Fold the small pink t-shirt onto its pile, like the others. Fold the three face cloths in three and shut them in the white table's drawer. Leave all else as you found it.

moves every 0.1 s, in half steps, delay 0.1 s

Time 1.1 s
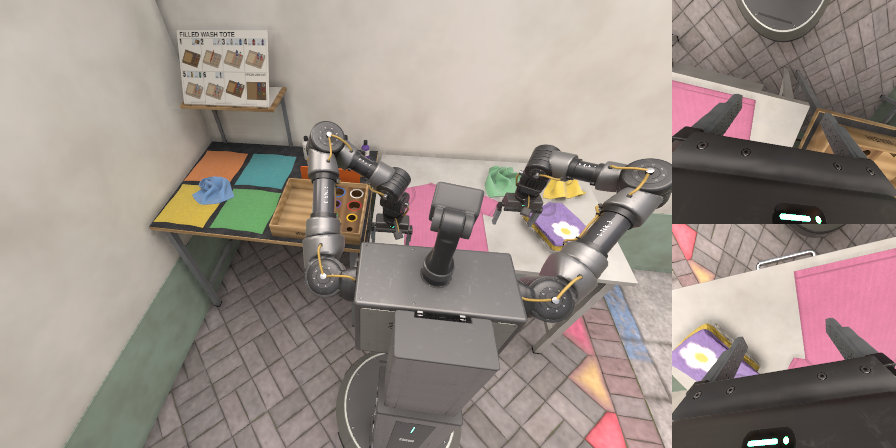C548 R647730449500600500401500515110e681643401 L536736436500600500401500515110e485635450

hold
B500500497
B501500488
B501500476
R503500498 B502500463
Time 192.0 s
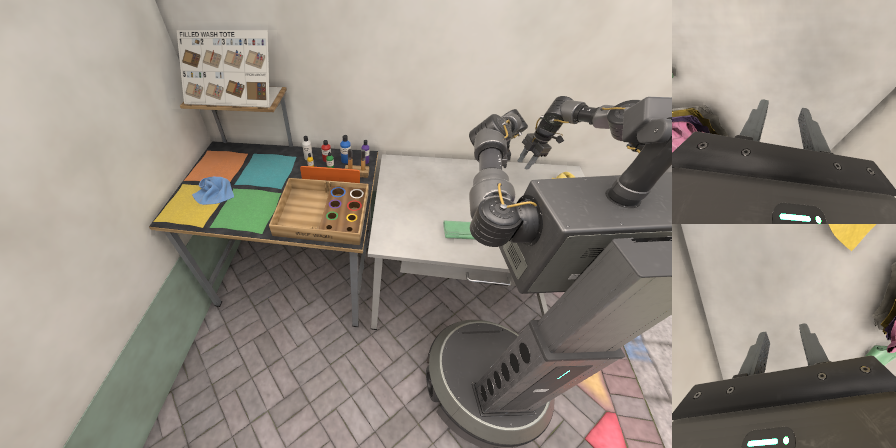C548 R700742546483598499524504403043e729654488 L666745535518598503513495599043e618657483

B500500477
R504500500 L503498498 B500500460
R508500498 L506498499 B500500445
R508500498 L508500498 B500500434
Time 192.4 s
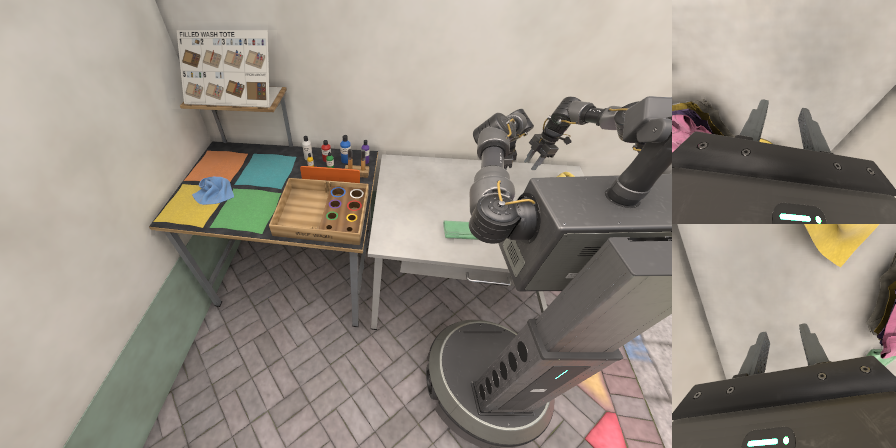C548 R713742542483599501517503401043e741654480 L678744534518598501520495598043e629657487

B500500428
R502498499 B500500429
R499498498 B500500433
B500500443
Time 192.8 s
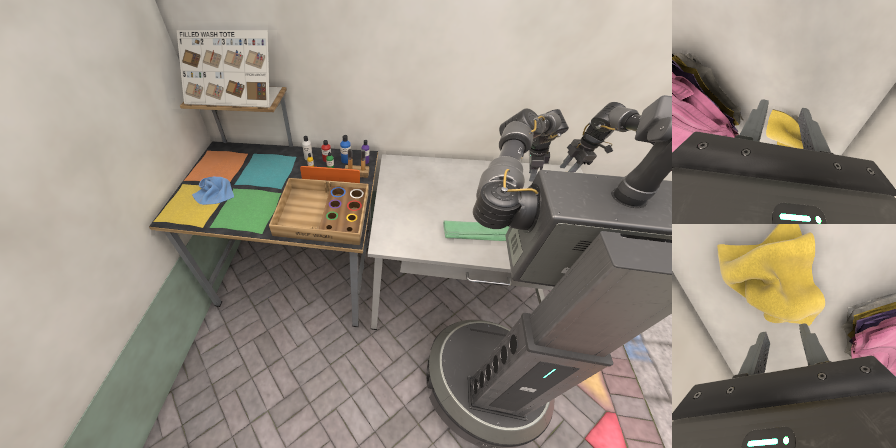C548 R747742527483598504496504400043e761653460 L711745526518598498540495592043e654657490

B500500456
R497500502 L497498502 B500500470
R495500503
R493500504 L495500503
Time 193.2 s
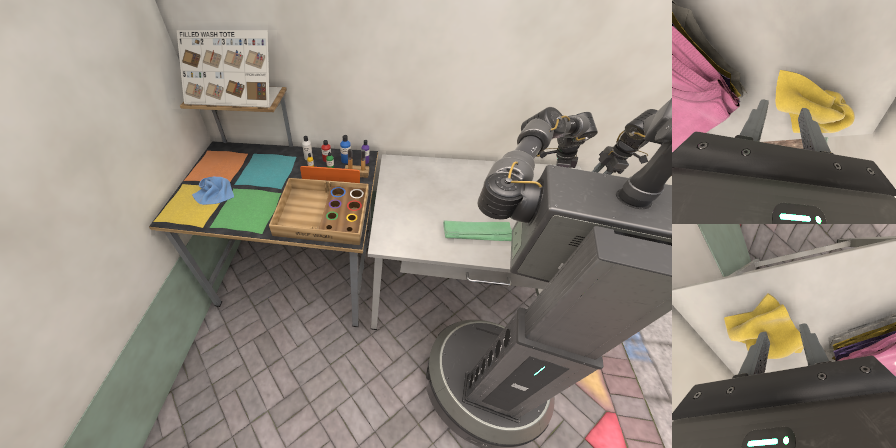C548 R765742516483598506484504401043e769654450 L729744519517598496551495586043e665657490

hold
hold
hold
hold
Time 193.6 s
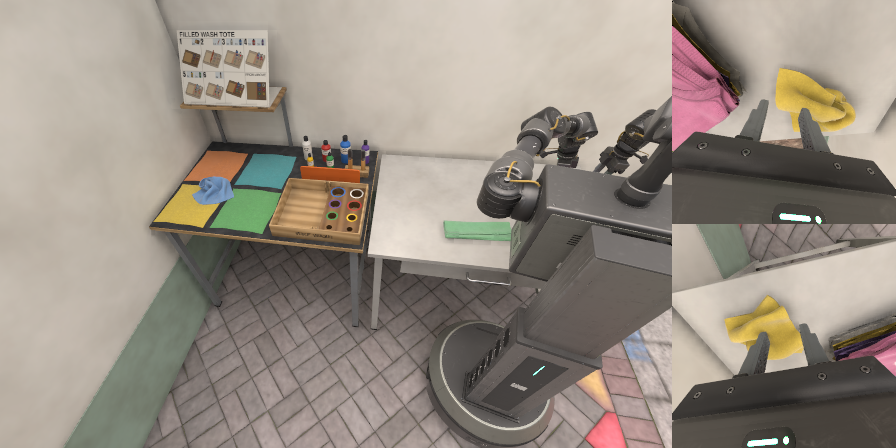C548 R763742517484598506484504401043e768654451 L728745519517598496550495586043e664657490

hold
hold
hold
hold
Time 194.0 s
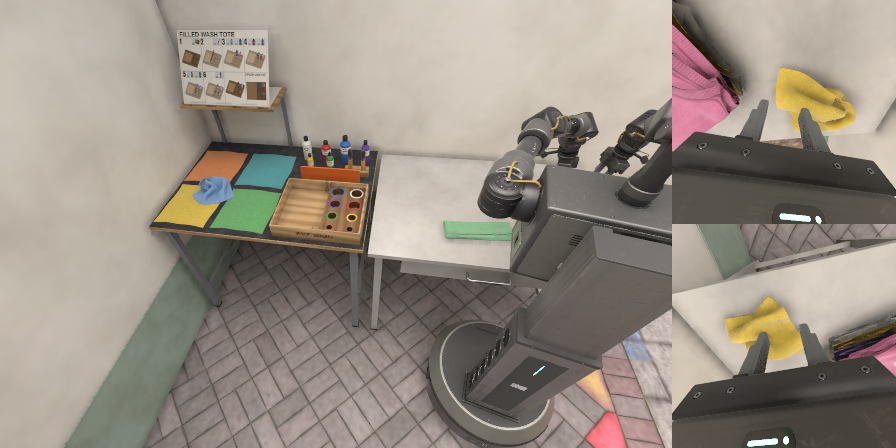C548 R764742516484598506484504401043e768654451 L728745519517598496550495586043e664657490

hold
L500508500
L499518498
L499530498502500499500
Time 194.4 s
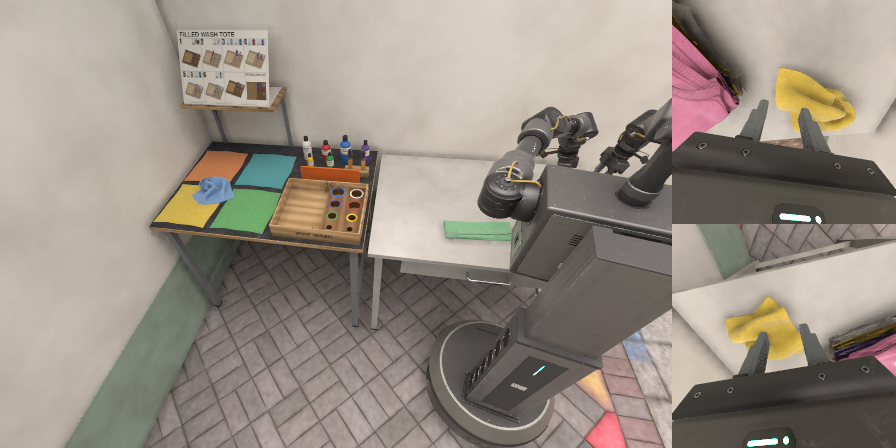C548 R764742516484598506484504401043e768654451 L728746519517598496550495586043e664658490

L501538497
L501546497502500499500
L501550497
L501546497502500499500
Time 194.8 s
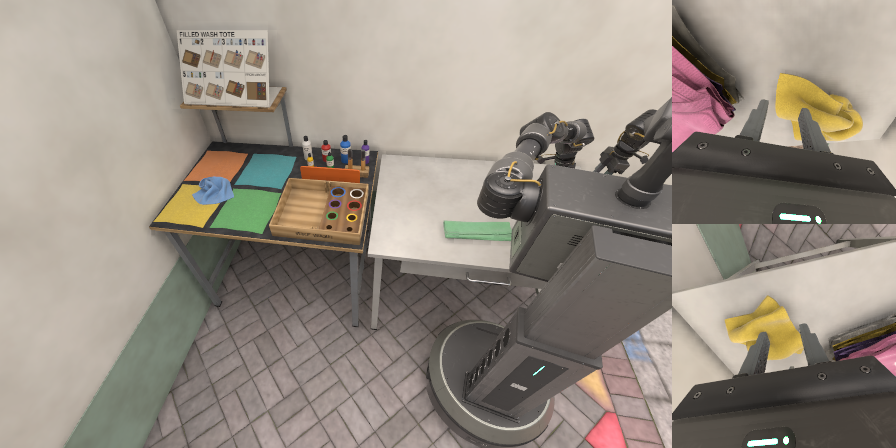C548 R764742516484598506484504401043e768654451 L728754519518598496550494586043e665664490

L501540497
L500532500
L500526500
L501520502
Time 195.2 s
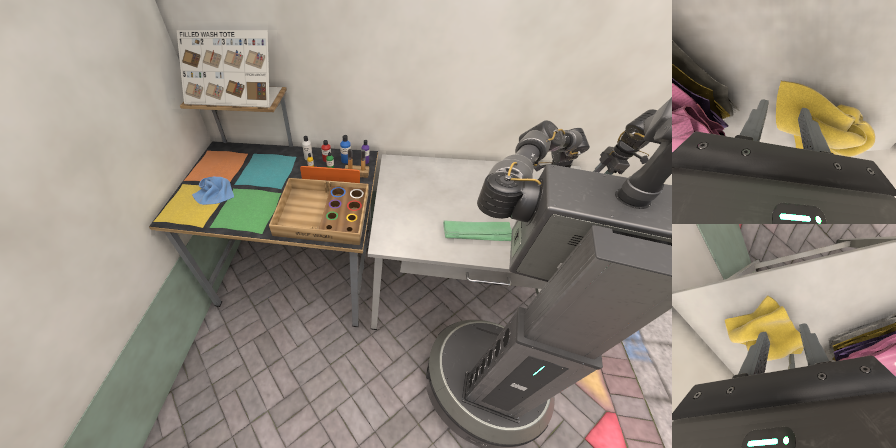C548 R764742516484598506484504401043e768654451 L728762518518598497550493586043e666670488

L501518502
L501518502
L501516502
L500514500
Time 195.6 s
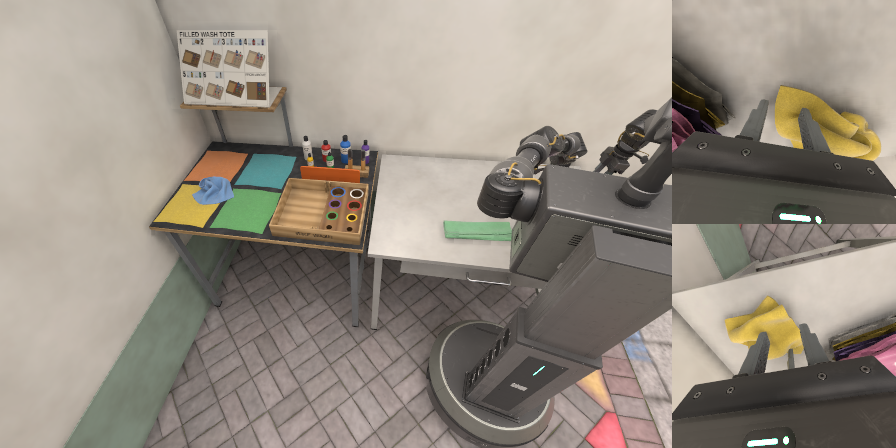C548 R764742516484598506484504401043e768654451 L728766519518598497550493586043e667674486

L500514500
L500512500
L500508500
L497506499
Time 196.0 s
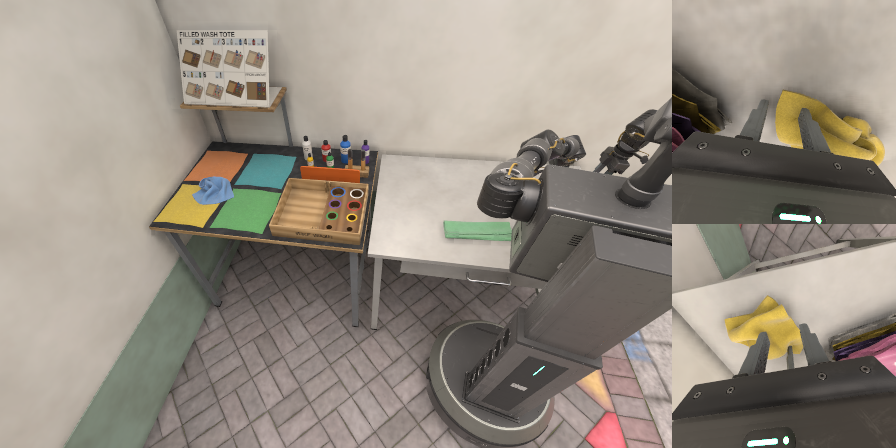C548 R764742516484598506484504401043e768654451 L729768519519598497550493586043e668675486

hold
hold
L501506502498500501492
L503504505498500501485
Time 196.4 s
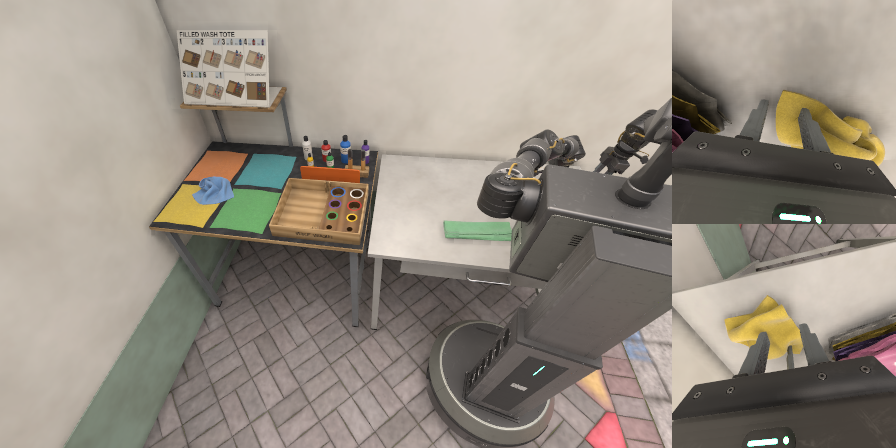C548 R764742516484598506484504401043e768654451 L729768519519598497550493586043e668676486

L503504505
L503506505500500500485
L501506506
L500506504499500503493
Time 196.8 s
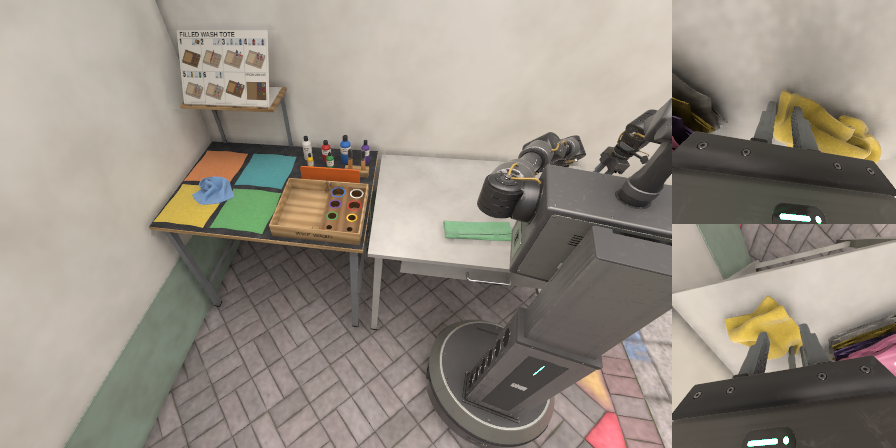C548 R764742516484598506484504401043e768654451 L730768521520598497550492586021e669677484

L501506506499500503500
L503506505499500503494
L504506507
L503506505
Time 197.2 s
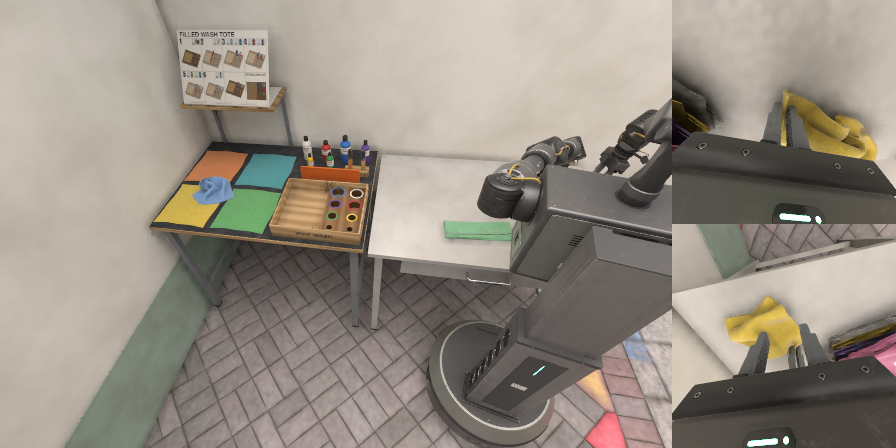C548 R764742516484598506484504401043e768654451 L730768522519598497550493586007e673680480

L501506502500500500495
hold
hold
hold
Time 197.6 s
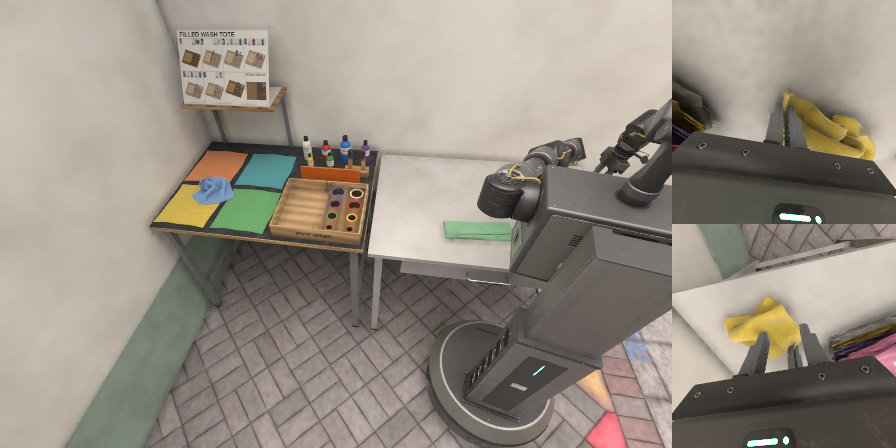C548 R763742516484598506484504401043e768654451 L731768523519598497550493586004e673681479

hold
hold
L497496499
L496486500
L491470501498498501500
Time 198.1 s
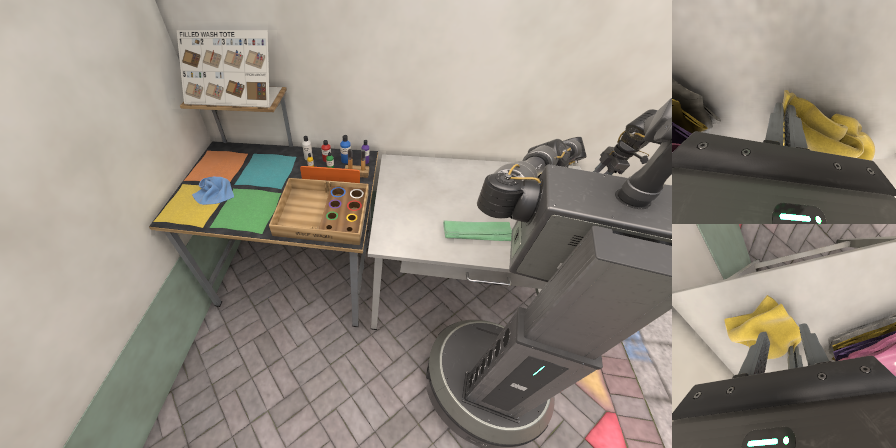C548 R764742516484598506484504401043e768654451 L730767523519598497550493586004e672679481

L487456501500496500500
L484446500500496500500
L483446499500496500500
R497500499 L481448500498494501500
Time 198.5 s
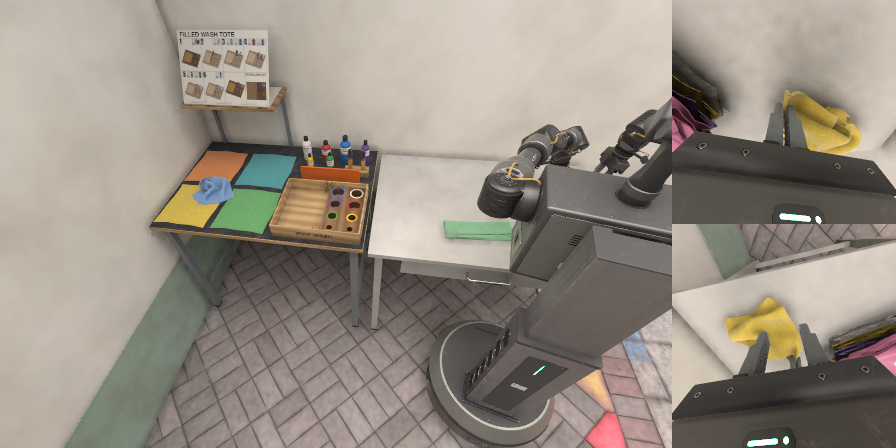C548 R764742516484598506484504401043e768654451 L727757523519598498548492588004e666668489

R496500500 L478450502498494501500
R493498500 L469448502500492500500
R487496501 L463444504500492500500
R481496500 L456444505498490501500e444448536
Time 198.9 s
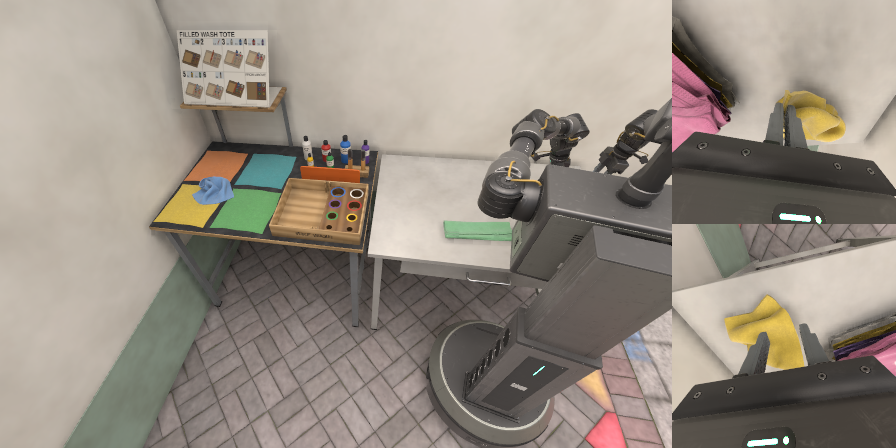C548 R762742516484598506484504401043e768653451 L722746523519598499543492590004e656659496

R479496501502500499500 L454446504498490501500
R481496500 L451454504498490501500
R479496501 L451460504500488500500
R477496500 L450468506499488498500
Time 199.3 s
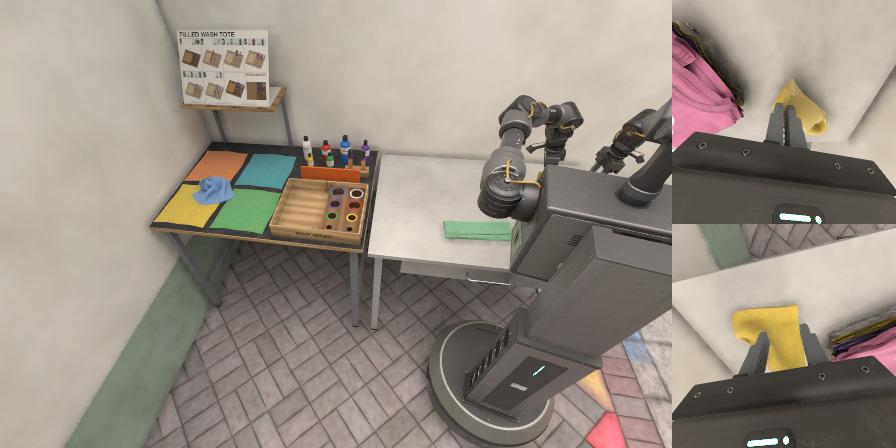C548 R758741516484599507484504401043e768652451 L712736524519598501536493593004e643650502

R475496501 L450480506498488501500
R477496500502500499500 L448494506498488501500
R477496500 L446506507500486500500
R479496501 L440514508500484500500
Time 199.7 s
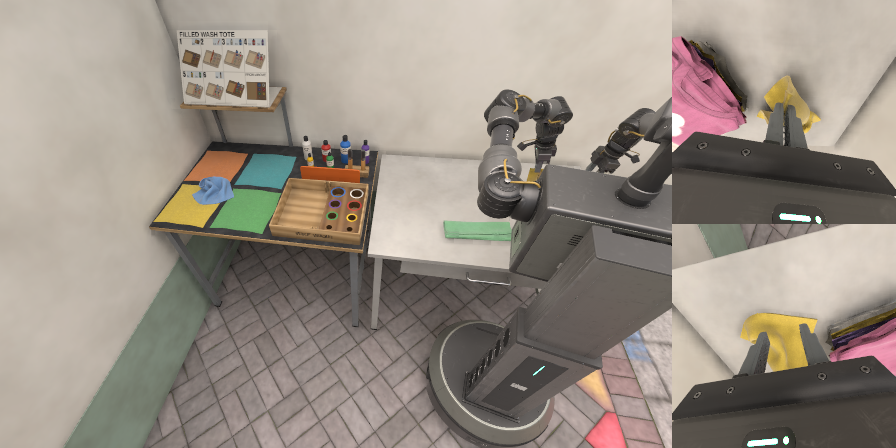C548 R753740517485599508484505401043e767651451 L701734526519598502528493596004e631648506

R479496501 L437518507499484503500
R482496501499500498500 L437520507499484503500e449504512
R486498499 L444520508499486503500
R490498499 L456516505501490502500
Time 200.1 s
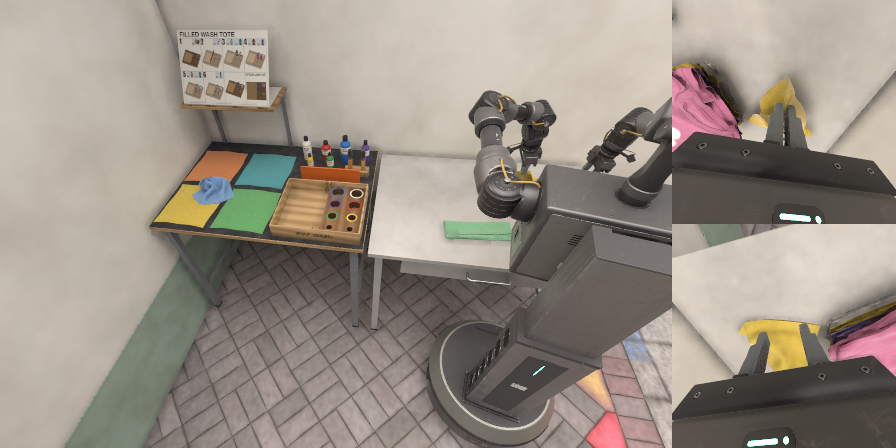C548 R749740517486599507484505401043e765651452 L688738527517598504517493598004e621650509

R495498499 L473512502500492500500
L487504501500496500500
hold
R500500500 L500500500
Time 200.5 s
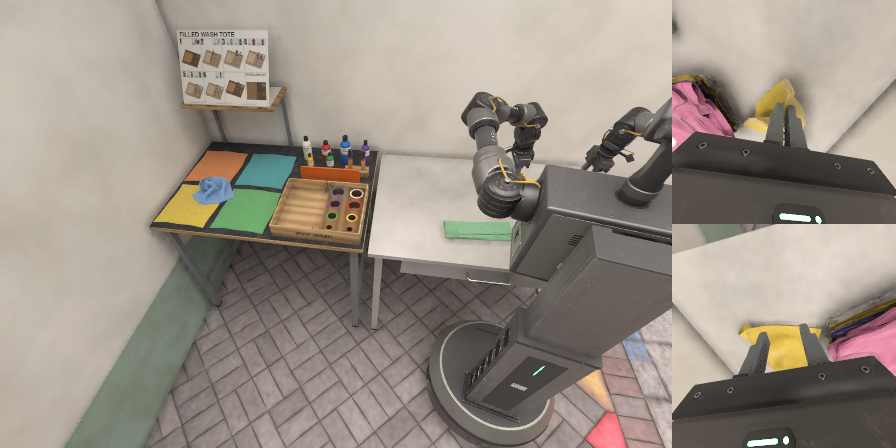C548 R749739517485599507484505401043e765651452 L684739528517598504515493599004e617651510

hold
hold
hold
R491500493500504500500 L500502504500504500500
R482502485500510500500 L501506513500512500500
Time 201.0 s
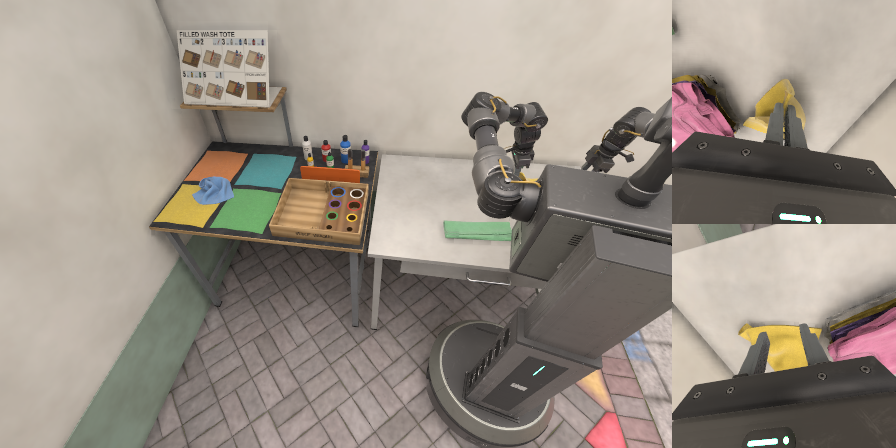C548 R748740517485599507484505401043e766651452 L684740528517599504515493599004e617651509

R471502475499516498500 L502512522500522500500
R463502466499522498500 L502516531500530500500
R455502459501526497500 L501520537501536502500
R450504455502528499500 L502522538500540500500
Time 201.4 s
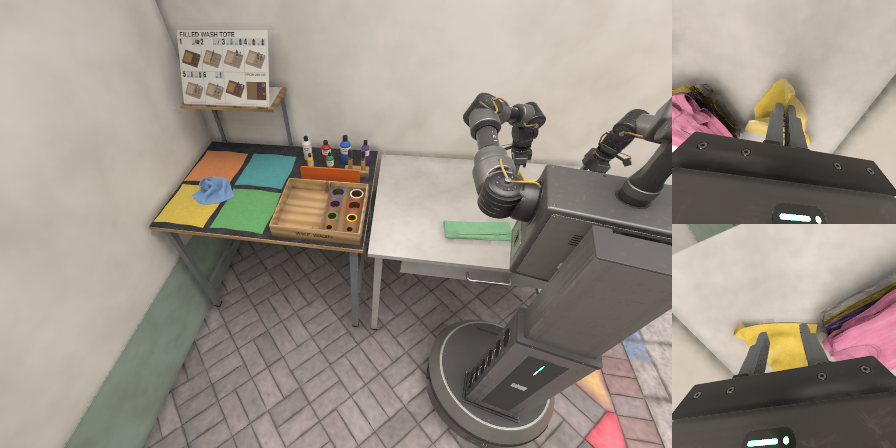C548 R742740511487599509472505404043e771651449 L685742533517599501532494595004e621653509

R451504457500528500500 L502520538502540499500
R458502460498526501500e507500496 L500518535502536499500
R466502471498518501500 L499514526502526499500
R476502479500512500500 L501510518502518499500
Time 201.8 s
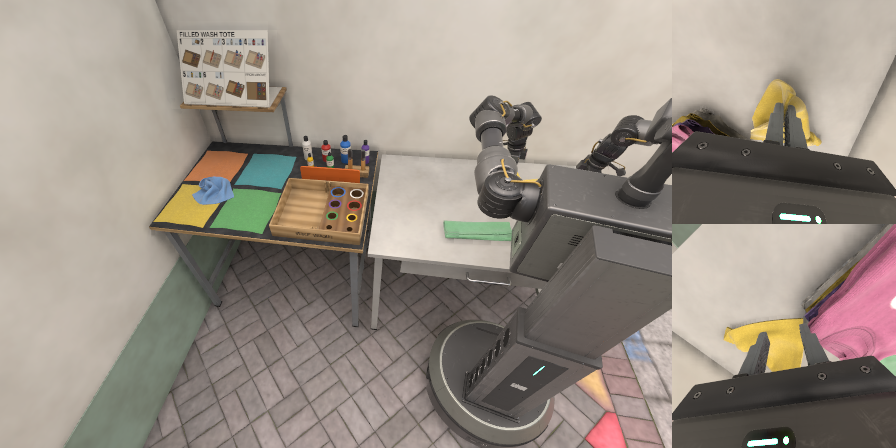C548 R733741503490599511454505412043e773651448 L685747541517599497555493583004e627655508

hold
R497500495 L501500502500504500500
hold
hold
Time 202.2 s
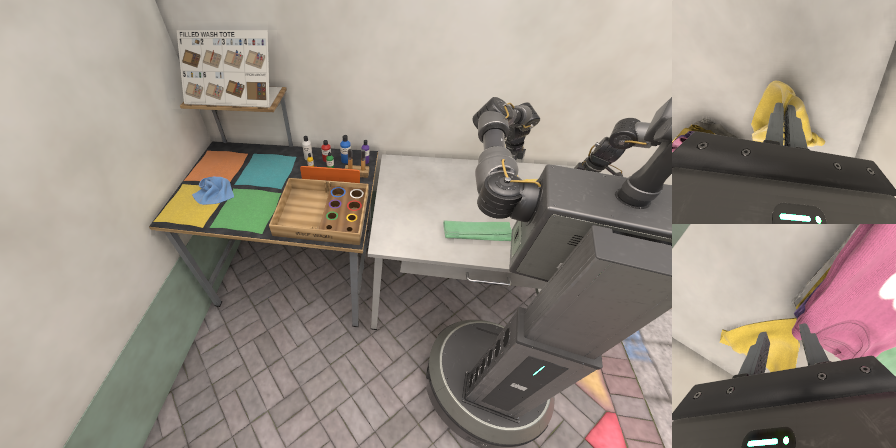C548 R730741501490599512450506413043e773651448 L685747542517598496560493580004e628656508

B500500501
L500500500500502500500 B500500509
B500500524
R497500502 L496500500 B500500542
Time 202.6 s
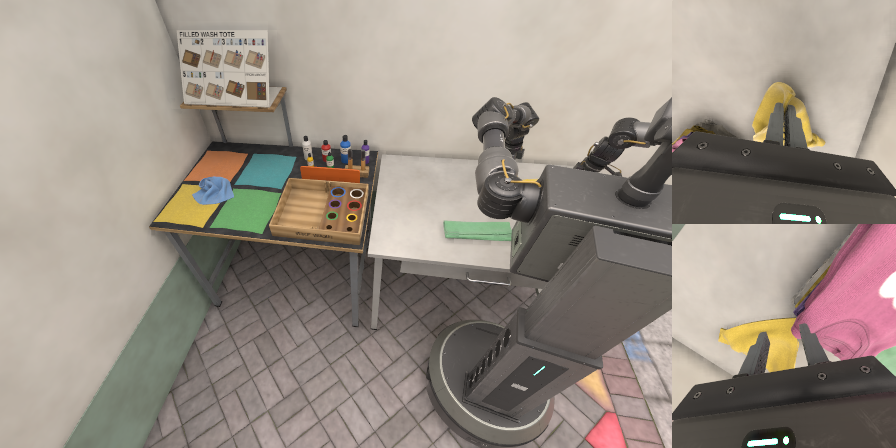C548 R727741503490599512453505412043e771651451 L681747543517599497558493581004e624656507

L492500502 B500500556
L492500502 B500500565
R496498500 L496500500 B500500569
L499498498500498500500 B500500567
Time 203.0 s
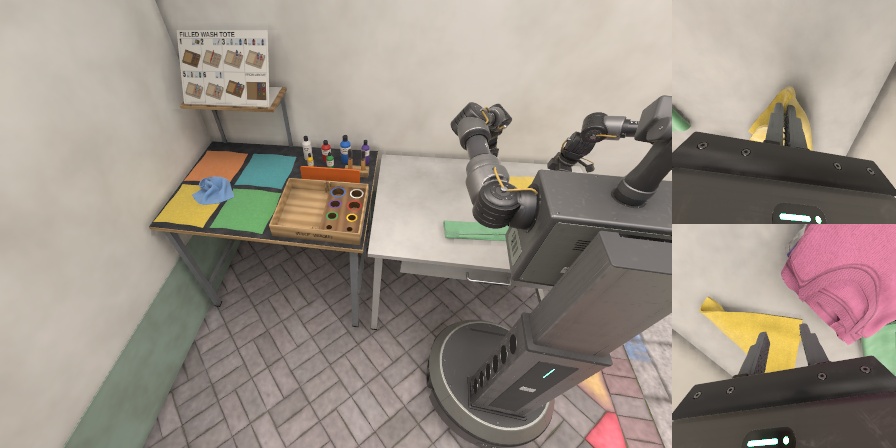C548 R702741513488599509470505405043e755651470 L649748544518598499543493590004e601655499

B500500562
B500500552
L502500499 B500500536
R503500498 B500500518
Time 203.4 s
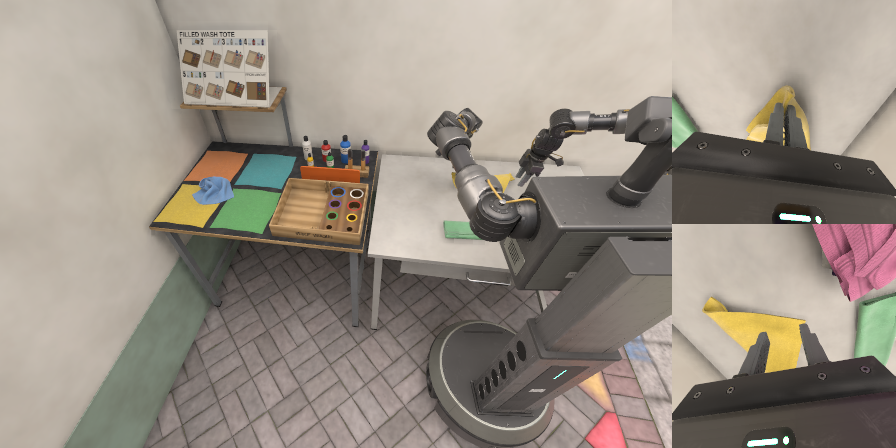C548 R680741518487599507485505401043e739651484 L623747541518598502528493596004e582655488

L507500500
R509500499
R504500500
hold
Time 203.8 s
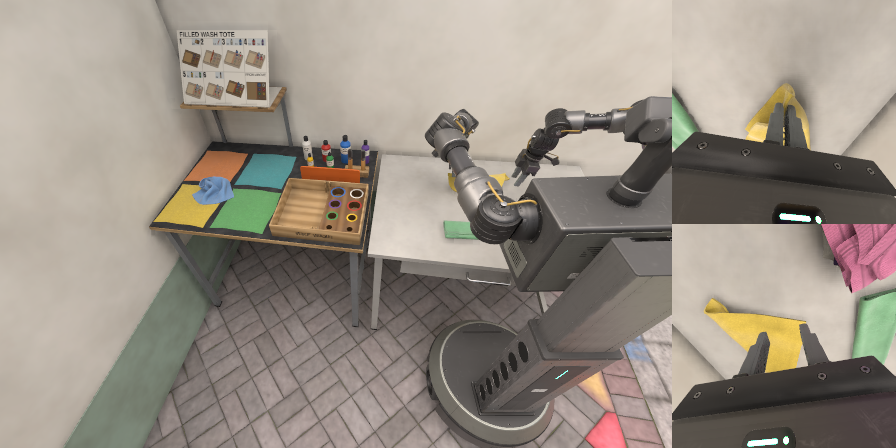C548 R681741518487599507485505401043e739651484 L623747541517599502528493596004e582656488

hold
hold
hold
R491510496500506500500
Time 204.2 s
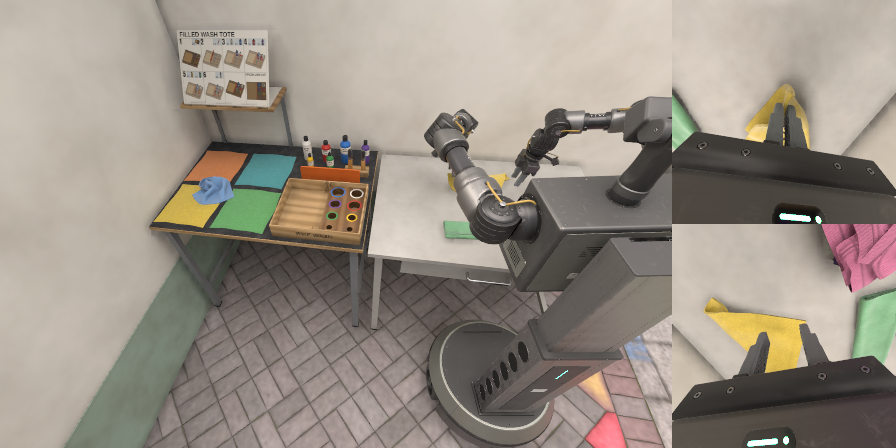C548 R680741518487599507485505401043e739651484 L623748541517598502528493596004e582656488

R476522495500514500497
R458538492501522497500
R447548490501530497500
R441560487501534497500
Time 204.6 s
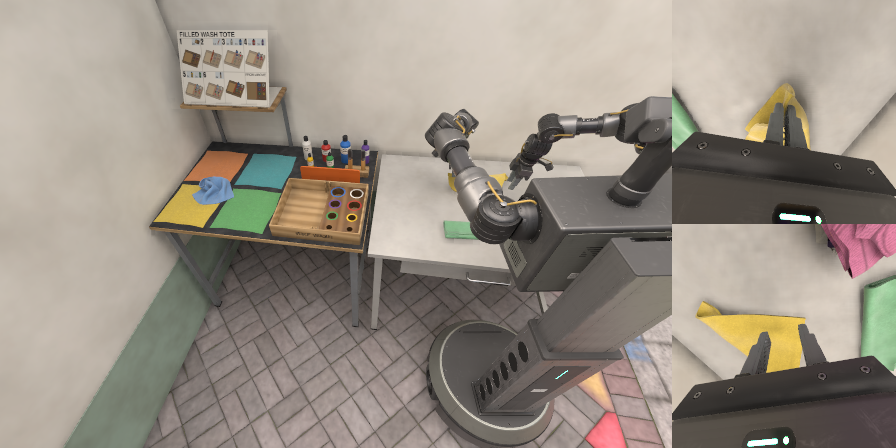C548 R673748517489599509471505404040e731657486 L623748541517598502528493596004e582656488

R443560490502532499500
R454556490502526499500
R468546493502518499500
R485536498502510499500
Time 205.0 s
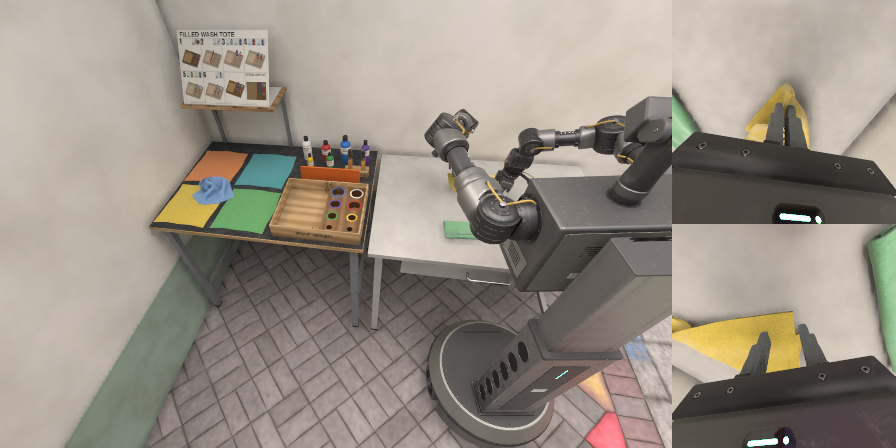C548 R663760515492599511453506412040e720667486 L623748541517598502528493596004e582656488

R495530499
R501522502
R502520499
R501516502502500499500
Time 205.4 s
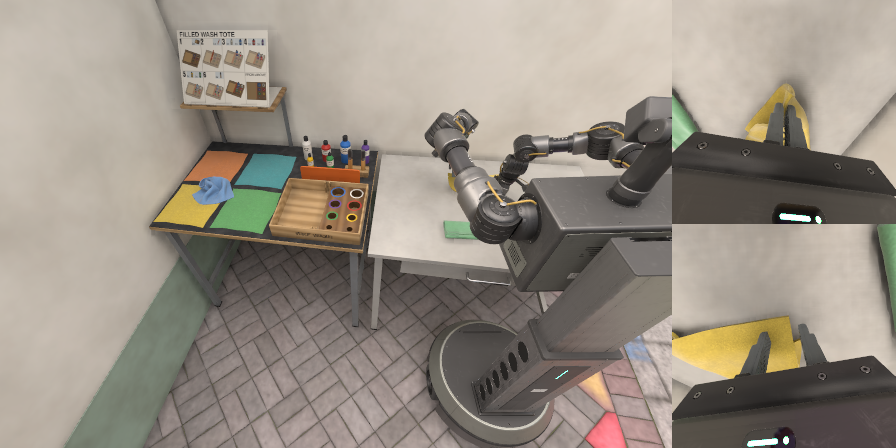C548 R662765515493599512452507413040e719671485 L623748541517598502528493596004e582656488

R500514500
R500514500
R502512499e496502500
R500510500
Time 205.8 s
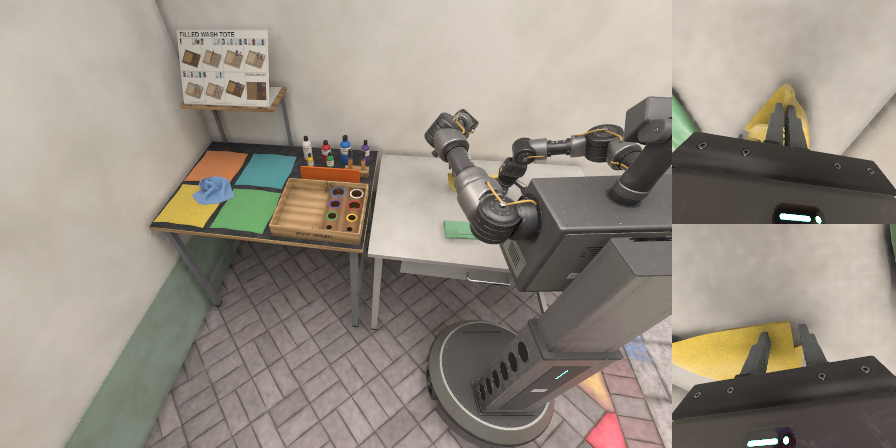C548 R662768515493599512452508413040e718673485 L623748541517598502528493596004e582656488

R500506500
hold
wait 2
R503502501500500500494
R503502505500500500487
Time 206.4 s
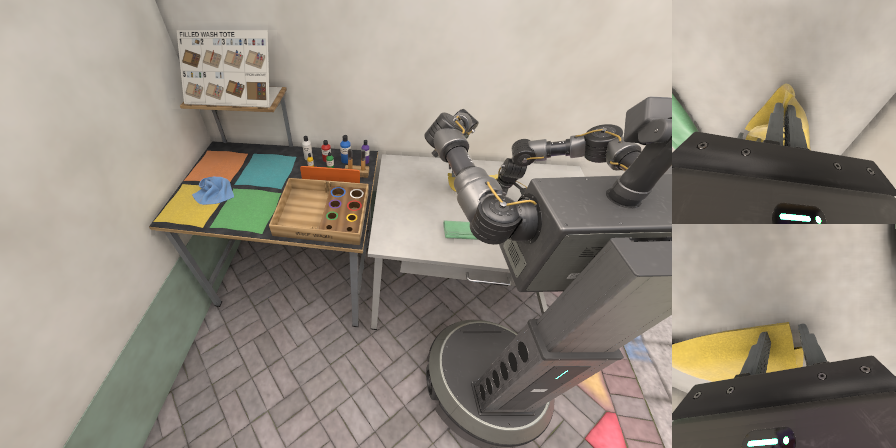C548 R662769515493599513452508413040e718673485 L623747541517598502528493596004e582656488

R504502507
R504502507500498500493
R504502507
R504502507500500500493
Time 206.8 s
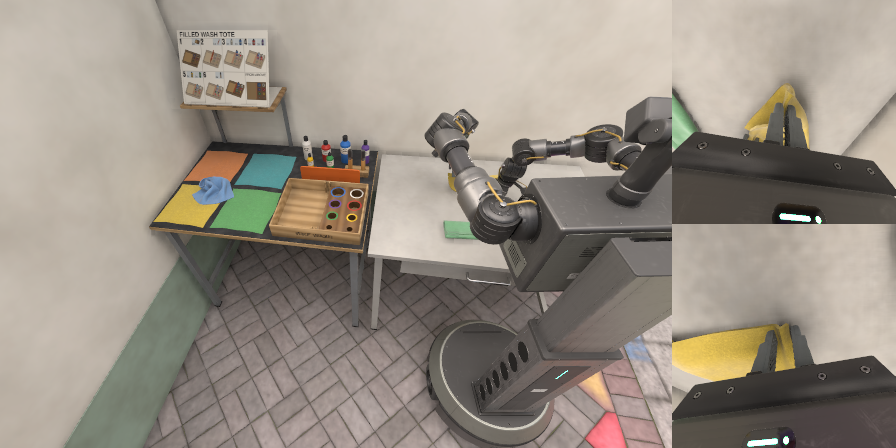C548 R663769516493599513452508412020e718673485 L623747541517598502528493596004e582656488

R505502509
R504502507500500500495
R504502507
R503502505
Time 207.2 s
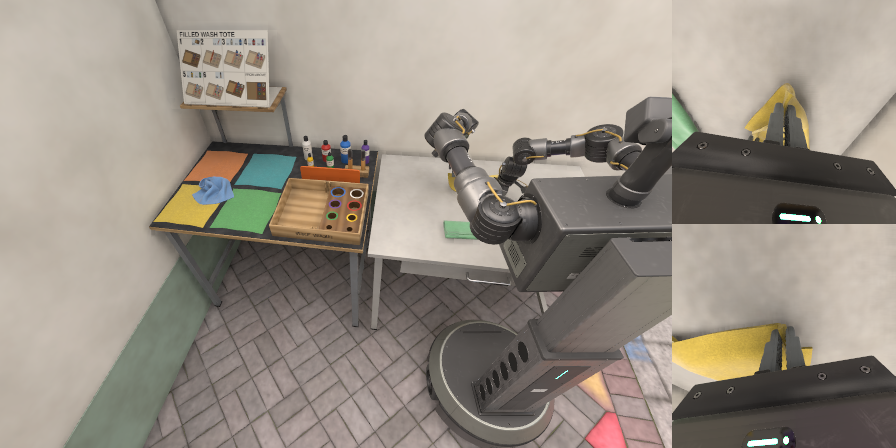C548 R664769517493599513452508413007e718673485 L623747541517598502528493596004e582656488

R503502505
hold
hold
R500502500500500500495
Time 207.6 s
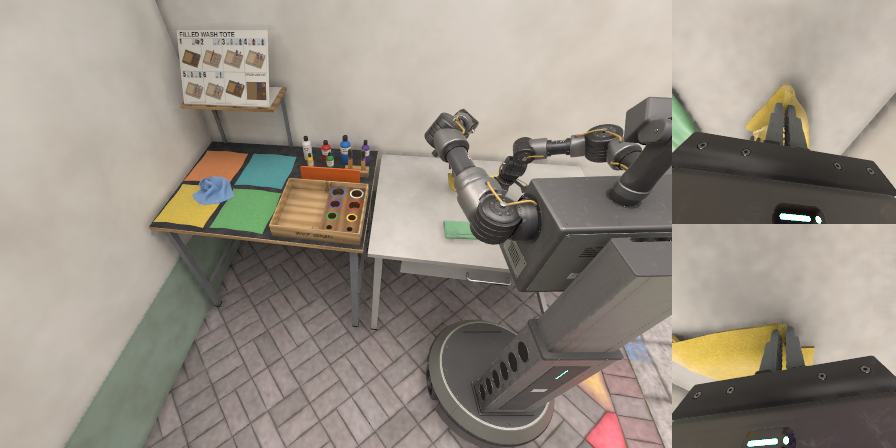C548 R664769518493599513452508412007e718673485 L623747540517598502528493596004e582656488

hold
hold
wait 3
R502490503 L498494501
R504472507500498500500 L498488501
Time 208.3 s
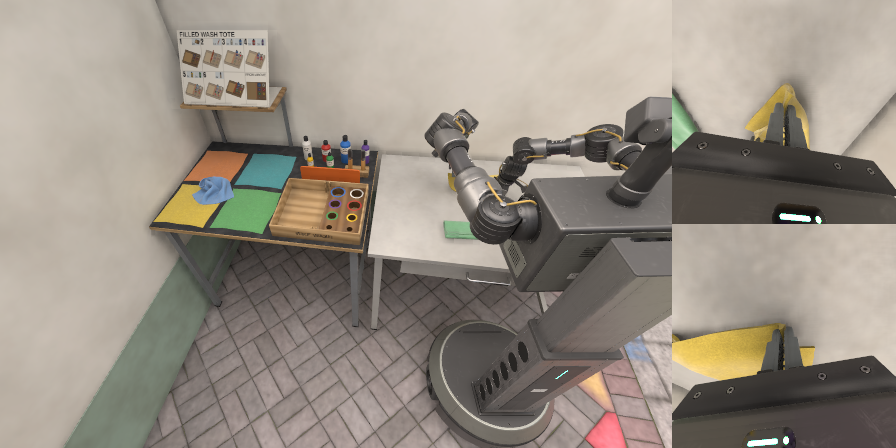C548 R664769518493599513452508412004e718672485 L623747541517598502528493596004e582655488

R505450513500494500500 L499480503500498500500
R505432516500492500500 L499474503
R506422518498490501500 L497466502500498500500
R506422518498490501500 L496464500500496500500
